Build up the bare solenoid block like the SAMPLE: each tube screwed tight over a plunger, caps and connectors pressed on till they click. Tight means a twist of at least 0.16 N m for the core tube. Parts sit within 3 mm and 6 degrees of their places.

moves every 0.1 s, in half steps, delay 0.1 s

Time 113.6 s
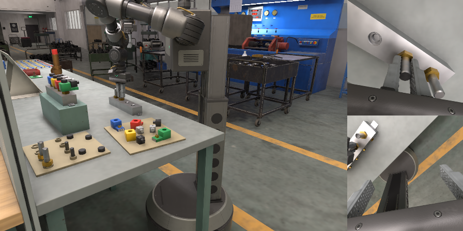C520 R438529620500600500488500599110e430454682 L431589570500600500419500558016e426477525

L500500500500620500500
L500500500500614500500
L500500500500588500500
L500500500500556500500
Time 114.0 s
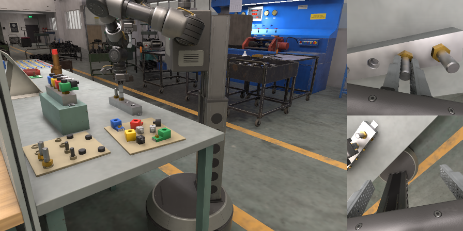C520 R438529620500600500488500599110e431454682 L431590570500600500485500599016e427476526

L500500500500526500500
hold
L502500499500504500500
hold
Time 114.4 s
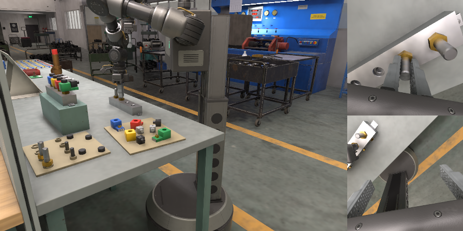C520 R438529620500600500488500599110e430454682 L431590570500600500510500600016e427475527

hold
L502500499500502500511
hold
hold
L500500500
